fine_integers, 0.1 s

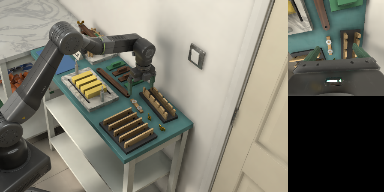R 654 -238 84, 0 1 -100, 93 -37 -1, 110. Base. Camera -471 -981 1234, 63 40 -66, 59 -80 7
65387,-23764,8408,-25928,-17586,-7,11000,0,0,0

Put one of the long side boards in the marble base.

66398,-27564,8396,-26058,-17509,-59,11000,8,9,-1
